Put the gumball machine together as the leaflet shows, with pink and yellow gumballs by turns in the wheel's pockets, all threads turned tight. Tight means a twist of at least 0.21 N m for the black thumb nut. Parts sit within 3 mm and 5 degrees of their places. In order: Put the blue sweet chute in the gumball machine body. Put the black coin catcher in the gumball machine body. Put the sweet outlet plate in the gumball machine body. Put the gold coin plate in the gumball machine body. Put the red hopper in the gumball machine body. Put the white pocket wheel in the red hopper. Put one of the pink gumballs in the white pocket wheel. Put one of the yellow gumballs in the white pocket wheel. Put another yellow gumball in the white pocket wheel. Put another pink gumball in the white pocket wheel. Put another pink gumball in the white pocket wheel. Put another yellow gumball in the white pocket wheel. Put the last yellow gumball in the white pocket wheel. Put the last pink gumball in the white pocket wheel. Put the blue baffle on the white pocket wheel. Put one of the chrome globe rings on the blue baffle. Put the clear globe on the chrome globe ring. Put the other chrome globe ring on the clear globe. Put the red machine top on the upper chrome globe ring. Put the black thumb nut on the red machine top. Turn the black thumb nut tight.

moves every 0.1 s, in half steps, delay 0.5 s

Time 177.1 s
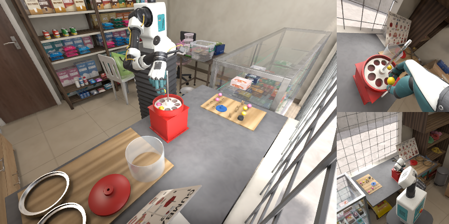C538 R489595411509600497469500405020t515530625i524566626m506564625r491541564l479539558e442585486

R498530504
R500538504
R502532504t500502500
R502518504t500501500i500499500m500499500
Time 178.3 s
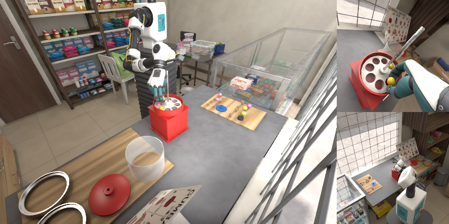C538 R489603410508600497469499405022t515529625i524567626m506565625r491541564l479539558e441588488

hold
R500468504
R501444510498498500500t500498500
R515442533496488502500
R535466561496478504500t500497500i500503500m500503500r500500501
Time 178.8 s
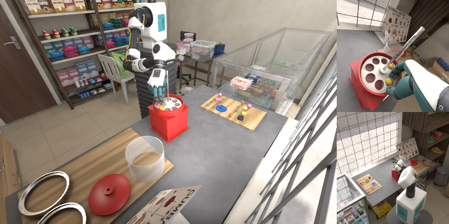C538 R489603410508600497469499405026t515527625i524568626m506568625r491541565l479539559e441588488

R560490577498468502500t500498500
R580502576500462500500l500500501
R593514563502458500500
R602520550500458498500
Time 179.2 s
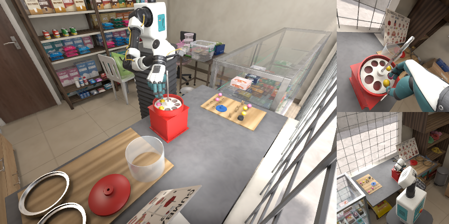C538 R489596411508600496470498405028t515525625i524568626m506568625r491541565l479539559e441586487

R607532546502458498500
R603538546504460498500
R602544550504458500500
R600546552502458500500
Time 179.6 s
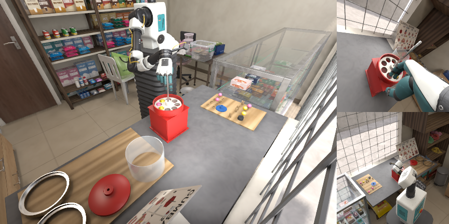C538 R501595424507600496491497400033t515523625i524571626m506571625r491541566l479539559e446592492

R600546552502460498500
R600544552502460498500
R600542552502460498500
R600542554500460498500
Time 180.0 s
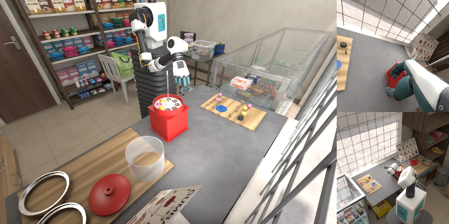C538 R522602433508600501520499402033t515523625i524571626m506571625r491541566l478539560e462598502

R600544554500460498500
R600544554500460500500
R600544556500460500500
R596540556498462498500
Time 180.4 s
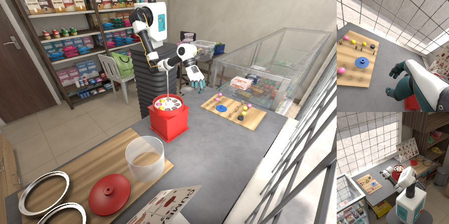C538 R542611443507600505546501411033t515523625i524571626m506571625r491541566l478539560e476600512

R584536551498466498500
R567528543498472498500
R538514525500484498500
R513504511
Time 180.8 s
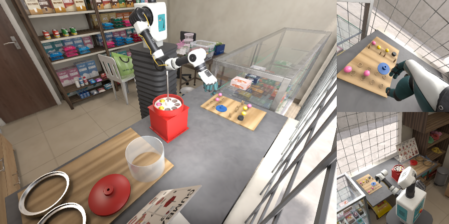C538 R562621454506600507569501427033t515523625i524571626m506571625r491541566l478539560e487599520

hold
hold
hold
R500516502
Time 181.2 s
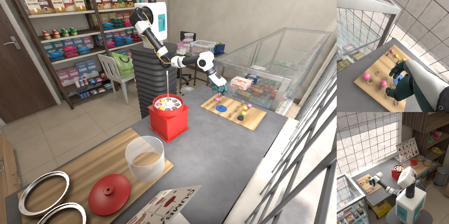C538 R577628463504600508583501444033t515523625i524571626m506571625r491541566l478539560e496594524

R500536502
R498546504498500502500
R498540502
R498534504
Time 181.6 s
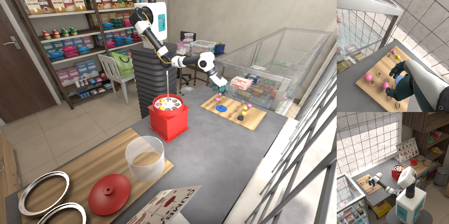C538 R578628463505600508583500445033t515523625i524571626m506571625r491541566l478539560e497594524

R498530502
R500520504
R500506502
hold
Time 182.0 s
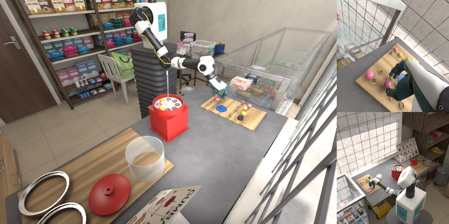C538 R578635463504600507583500445033t515523625i524571626m506571625r491541566l478539560e496594524

Rt500506500i500494500m500496501
hold
Rt500506500i500494500m500496501
Rt500505500i500494500m500494500
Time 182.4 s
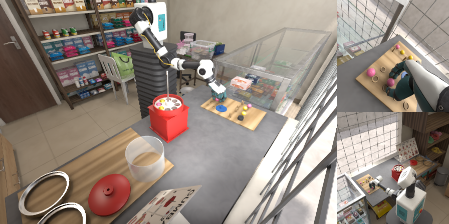C538 R578641463505600507583500445032t515523625i524571626m506570625r491541566l478539560e496595525

Rt500505500i500494500
Rt500500499i499499500m500494500
Rt500503499i499498499m500499499l500500499
Rr500500499
Rl501500498
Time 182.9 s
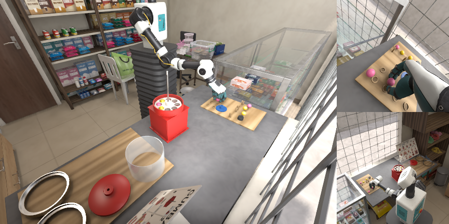C538 R578640462505600506583499445023t515528625i524565626m506568626r491541566l478539560e496595525

Rr499500498
hold
hold
R498476504
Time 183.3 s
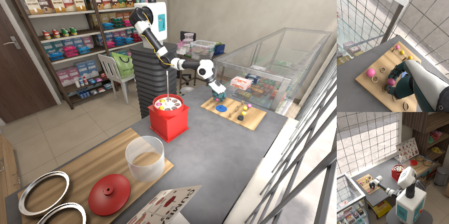C538 R578640463505600507583499445020t515528625i524563626m506563626r491541566l478539560e496595525

R498452504
R494436498496502502500
R483436491494502506500
R456442474489504509500
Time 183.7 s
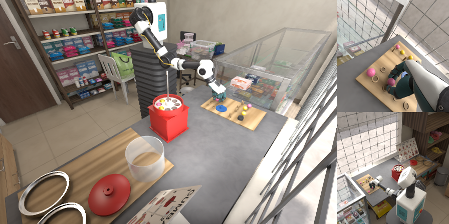C538 R578641463505600507583500445020t515529625i524563626m506565625r490541564l479539558e496595525

R431448457487506511500
R414452447485508513500
R412450445485508515500
R412450445483508515500
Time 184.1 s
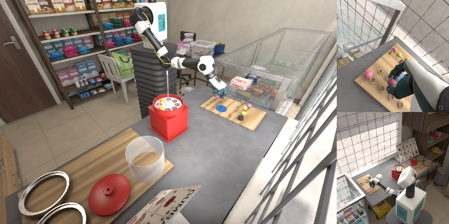C538 R577631462503600505583500444020t515529625i524563626m506565625r490541564l479539558e496595525

R414450445483508515500
R412450447483508515500
R412450447485508515500
R410452449485508515500
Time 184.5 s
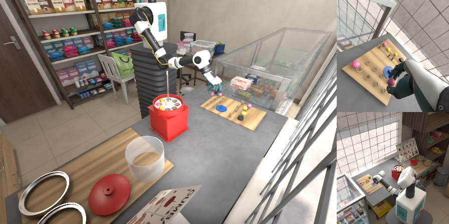C538 R563623453496600496581501441020t515529625i524563626m506565625r490541564l479539558e492597522

R412452449483508515500
R412450449483508515500
R412448449483508517500
R410448449483508517500
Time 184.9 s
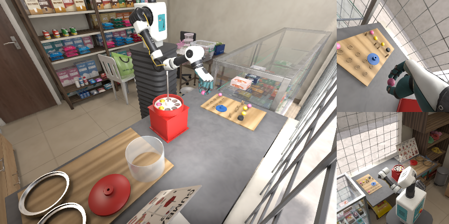C538 R546613441486598486577501436020t515529625i524563626m506565625r490541564l479539558e485598515

R410452451481508517500
R408460449481508517500
R410472449483508517500
R417488453487508515500
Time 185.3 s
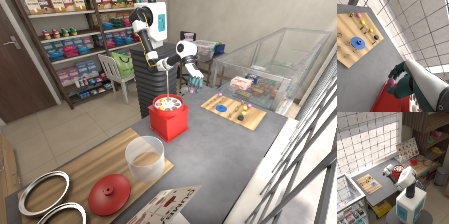C538 R526603429475593475573501432020t515529625i524563626m506565625r490541564l479539558e473597505

R435498463489506511500
R462502479493504508500
hold
hold
